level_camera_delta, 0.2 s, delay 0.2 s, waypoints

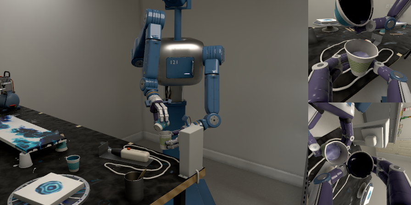R 29 415 1253, 25 61 -75, 24 -79 -56, 40, tips 0 -28 145, 12 28 146, -12 28 146. L 52 509 1277, -91 34 -23, -25 0 97, 45, tips 0 31 146, 12 -32 146, -12 -30 147. Camera 586, 0 25 97, 100 1 0

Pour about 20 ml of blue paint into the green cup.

R501499502492500507485t500505499i500498500m500496499 L501500500500499500486t500495499i500504499m500504499
